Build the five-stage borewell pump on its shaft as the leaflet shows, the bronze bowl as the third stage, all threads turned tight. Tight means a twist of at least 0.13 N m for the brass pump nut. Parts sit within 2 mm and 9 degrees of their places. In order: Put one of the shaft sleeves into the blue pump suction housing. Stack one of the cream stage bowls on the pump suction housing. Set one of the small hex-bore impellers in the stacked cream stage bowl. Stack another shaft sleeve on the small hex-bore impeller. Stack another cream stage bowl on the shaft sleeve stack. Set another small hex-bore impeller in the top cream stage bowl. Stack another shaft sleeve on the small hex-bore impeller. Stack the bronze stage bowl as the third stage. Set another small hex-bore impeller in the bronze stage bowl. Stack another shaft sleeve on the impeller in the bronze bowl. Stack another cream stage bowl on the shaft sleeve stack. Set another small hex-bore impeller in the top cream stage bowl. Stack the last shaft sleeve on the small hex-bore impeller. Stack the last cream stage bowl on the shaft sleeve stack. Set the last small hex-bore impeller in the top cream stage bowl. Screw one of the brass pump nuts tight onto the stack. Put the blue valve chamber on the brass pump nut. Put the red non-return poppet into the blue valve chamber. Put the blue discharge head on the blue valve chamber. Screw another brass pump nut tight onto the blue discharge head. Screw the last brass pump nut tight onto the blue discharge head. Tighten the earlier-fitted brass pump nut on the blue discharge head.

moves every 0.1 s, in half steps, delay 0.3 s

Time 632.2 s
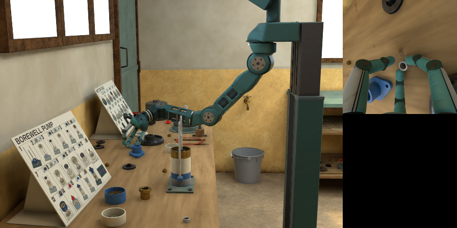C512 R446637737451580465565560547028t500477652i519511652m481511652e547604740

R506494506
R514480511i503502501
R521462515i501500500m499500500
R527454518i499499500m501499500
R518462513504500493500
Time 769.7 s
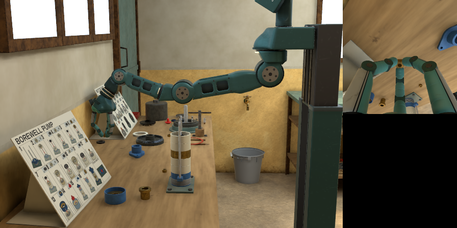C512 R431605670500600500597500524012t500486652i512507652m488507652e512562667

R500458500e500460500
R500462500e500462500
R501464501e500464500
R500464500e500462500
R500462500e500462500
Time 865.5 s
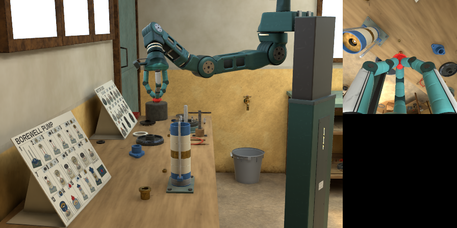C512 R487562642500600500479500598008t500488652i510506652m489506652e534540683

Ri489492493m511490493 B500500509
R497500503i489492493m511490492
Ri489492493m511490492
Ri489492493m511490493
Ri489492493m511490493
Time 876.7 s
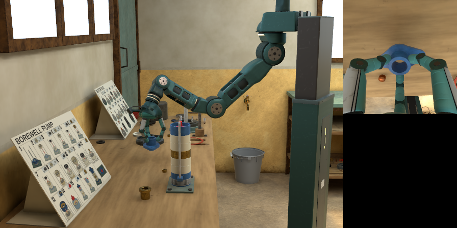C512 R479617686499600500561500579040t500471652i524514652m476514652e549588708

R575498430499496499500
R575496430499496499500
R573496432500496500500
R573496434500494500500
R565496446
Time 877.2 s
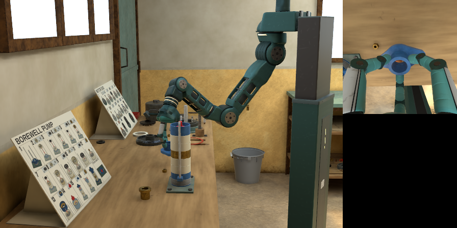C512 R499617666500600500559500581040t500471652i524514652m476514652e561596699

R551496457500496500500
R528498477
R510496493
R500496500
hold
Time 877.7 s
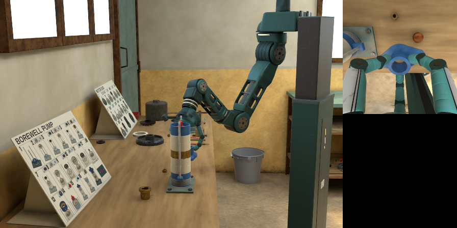C512 R517617650499600500555500583040t500471652i524514652m476514652e570600692

hold
R501488501e497490500
R501474501e497476500
R500460500e497462500
R500450500e496456499
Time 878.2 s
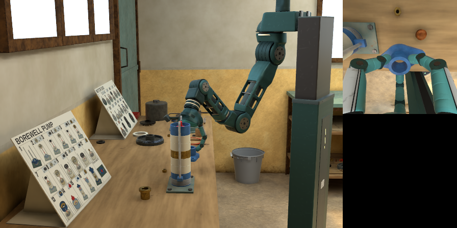C512 R518617649500600500555500584040t500471652i524514652m476514652e571601691

R501444501e493454496
R501450501i473484484m527483484e494456497
R500456500e497458500
R500456500i473483484m527483484e497458500
R501456501i473483484m527483484e497458500
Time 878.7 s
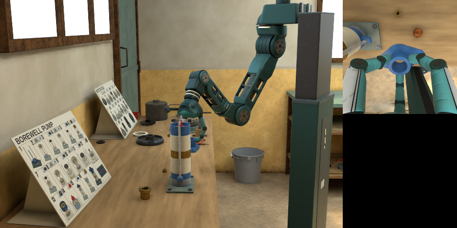C512 R518606649500600500555500584040t500471652i524514652m476514652e570591691

R501456501i473483484m527483484e499458499
R501458501i473483484m527483484e500458500
R501456501i473483484m527483484e499456499
R501460501i473483484m527483484e500458500
R500468500i473483484m527483484e503464503
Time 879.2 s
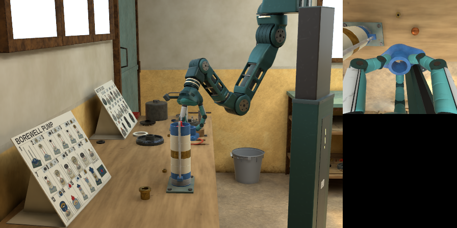C512 R518595649500600500555500584040t500471652i524514652m476514652e570580691

Ri473483484m527483484
Ri473483484m527483484
Ri473483484m527483484
Ri473483484m527483484
Ri473483484m527483484
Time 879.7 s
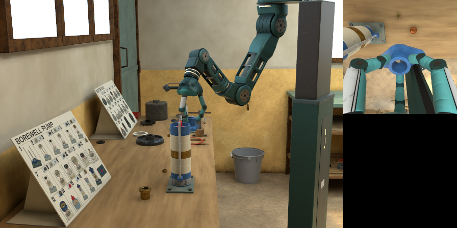C512 R518587649500600500555500584040t500471652i524514652m476514652e571571692

R503494500i473483484m527482484
Ri473483484m527482484 B500500496
Ri473483484m527482484 B500500488
Ri474483484m527482484 B500500477
R500496503i474483484m527482484 B500500467
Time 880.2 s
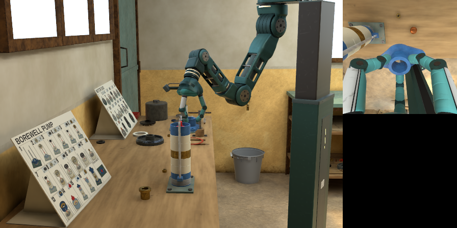C512 R518587649500600500555500584040t500471652i524514652m476514652e571571692

Ri474483484m527482484 B500500459
R500496503i474483484m527482484 B500500451
Ri474483484m527482484 B500500444
Ri474483484m527482484 B500500437
R501494501i474483484m527482484 B500500432
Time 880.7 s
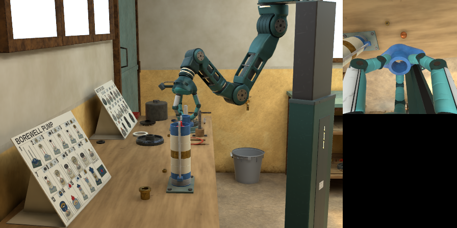C512 R512587662500600500564500577040t500471652i524514652m476514652e570571697

Ri474483484m527482484 B500500427
R500496503i474483485m527482484 B500500424
Ri474483485m527482484 B500500421
Ri474483484m527482484 B500500420
Ri474483484m527482484 B500500420
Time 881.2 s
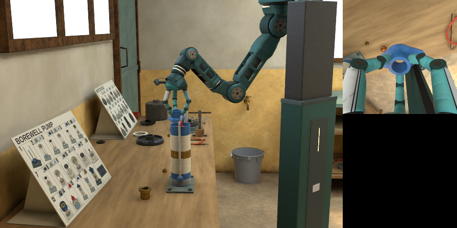C512 R505587692500600500581500558040t500471652i524514652m476514652e569571711

Ri474483484m527482484 B500500421
Ri474483485m527482484 B500500424
Ri474483484m527482483 B500500427
Ri474483484m527482483 B500500431
Ri474483484m527482483 B500500437
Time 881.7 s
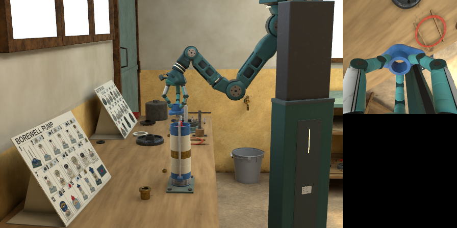C512 R506587730500600500595500531040t500471652i524514652m476514652e573571728

Ri474483484m527482484 B500500444
Ri474483484m527482484 B500500451
R500496497i474483484m527482484 B500500459
Ri474483484m527482484 B500500468
Ri474483484m527482484 B500500477
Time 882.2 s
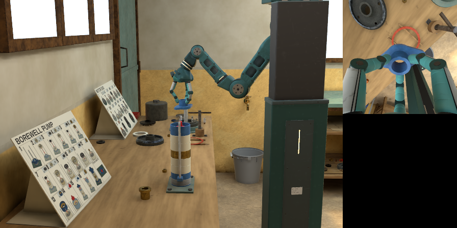C512 R515587758500600500600500507040t500471652i524514652m476514652e581571741

Ri474483484m526482484 B500500487
R500494497i474483484m526482484 B499500495
Ri474483484m526482484 B492500500
R500496497i474483484m526482484 B479500501
Ri474483484m526482484 B467500500
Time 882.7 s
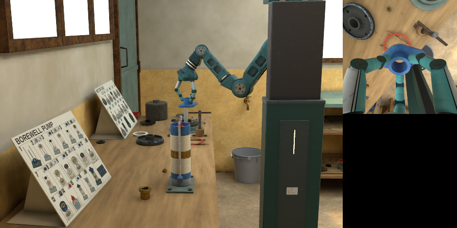C512 R521587768500600500600500498040t500471652i524514652m476514652e585571746

Ri474483484m526482484 B456500500
Ri474483484m526482484 B447500500
Ri474483484m526482484 B441500500
Ri474482484m526482484 B438500500
Ri474482484m526481484 B437500500
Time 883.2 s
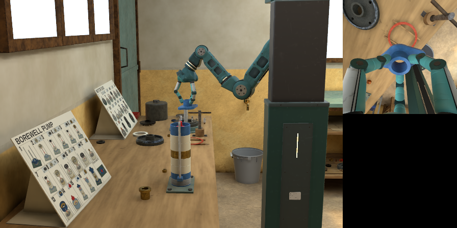C512 R520587752500600500600500498040t500471652i524514652m476514652e584571732

Ri474482484m526481484 B439500499
Ri474482484m526481484 B444500499
Ri474482484m526481484 B451500499
Ri474482484m526481484 B461500500
Ri474482484m526481484 B472500500
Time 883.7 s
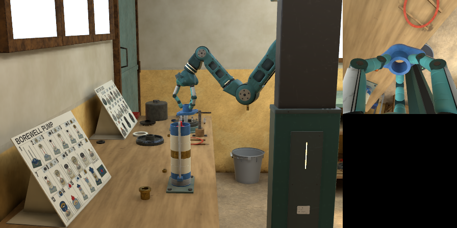C512 R518587718500600501600500497039t500471652i524514652m476514652e582571699

Ri474482485m526481484 B485500500
Ri474482485m526481484
Ri474482484m526481484
Ri474482484m526481484
Ri474482484m526481484
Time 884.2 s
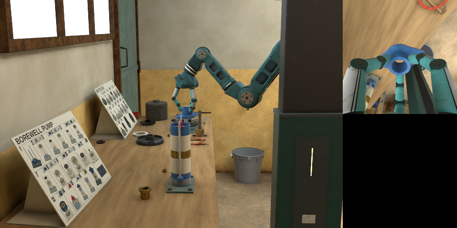C512 R517587701500600501600500497040t500471652i524514652m476514652e582571680

Ri474482484m526481484
Ri474482484m526481484
Ri474482485m526481484
Ri474482485m526481484
Ri474482484m526481484
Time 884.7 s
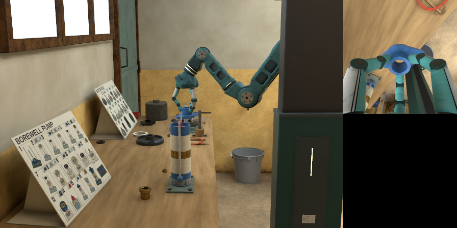C512 R517587702500600500600500497039t500471652i524514652m476514652e582571680

Ri474482484m526481484
R498490484500496500500i474482484m526481484
R491480455500490500500i474482484m526481484
R484470428500482500500i474482484m526481484
R482462410500478500500i474482484m526481484
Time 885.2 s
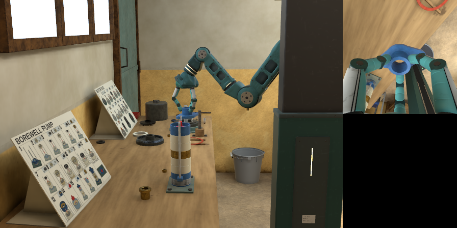C512 R517587702500600500600500498039t500471652i524514652m476514652e582571680

R482460401500476500500i474482485m526481484
R484460400500476500500i474482485m526481484
R484460400499476501500i474482484m526481484
R485460401497476500500i474482484m526481484
R487460403499476499500i474482484m526481484
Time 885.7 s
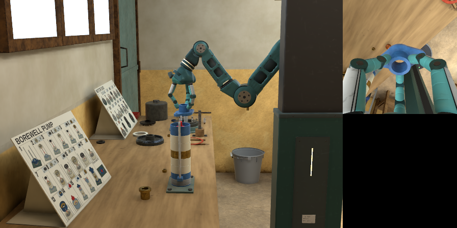C512 R513579680500600501599500516040t500471652i524514652m476514652e576569673

R488462401500476500500i474482485m526481484
R491462398500476500500i474482485m526481484
R491464398499476501500i474482484m526481484
R494466398499476501500i474482484m526481484
R495472397499476499500i474482484m526481484
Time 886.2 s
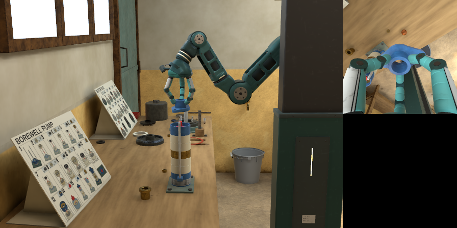C512 R509570655500600501593500536040t500471652i524514652m476514652e567563661

R496478395499478499500i474482485m526480484
R496484395499478501500i475482485m526480484
R498488402499480501500i475482484m526480484
R501492417499482501500i474482484m526480484
R502494443499488501500i475482484m526480483
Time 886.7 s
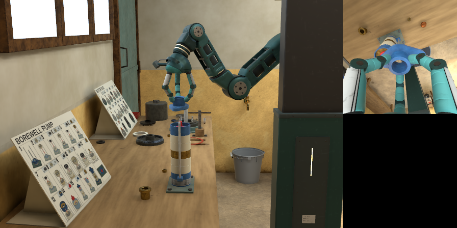C512 R507562624500600500581499558039t500471652i524514652m476514652e562556646

R503496475i475482485m526480484
Ri475482485m526480484
Ri475481485m526480484
Ri475481484m526480483
Ri475481485m526480484
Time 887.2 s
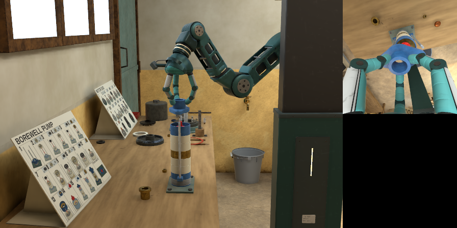C512 R507562607500600500574500567039t500471652i524514652m476514652e562553636

R501498501i475481485m526480484
R503504514i475481485m526480484
R506512528i475481485m526480484
R506522525i475481485m526480484
R503528511500498500500i475481485m526480484
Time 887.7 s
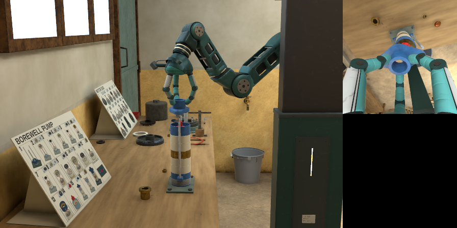C512 R507562608500600500574500567039t500471652i524514652m476514652e562553636

R501518504i475481485m526480484
Ri475481485m526480484
R501496499i475481485m526480484
Ri475481485m526480484
Ri475481485m526480484
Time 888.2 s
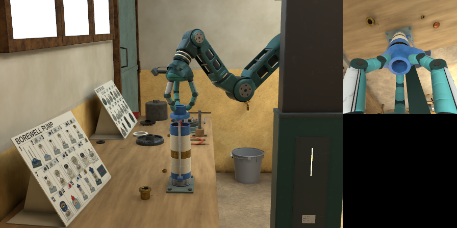C512 R508568612500600500574500567039t500471652i524514652m476514652e565557639

Ri475481485m525480484
Ri475481485m525480484
Ri475481485m525480484
Ri475481485m525480484
Ri475481485m525480484
Ri475481485m525480484
Ri475481485m525480484
R501496501i475481485m525480484
R503498503i475481485m525480484
R503502503i475481485m525480484
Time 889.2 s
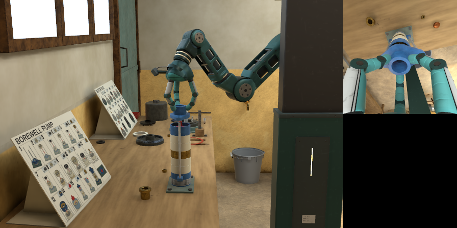C512 R508568612500600500574500567039t500471652i524514652m476514652e565557639

R501504501i475481485m525480484
R501506501i475481485m525480484
R503506500i475481485m525480484
R501506499i475481485m525480484
R501508501i475481485m525480484
R501508501i475481485m525480484
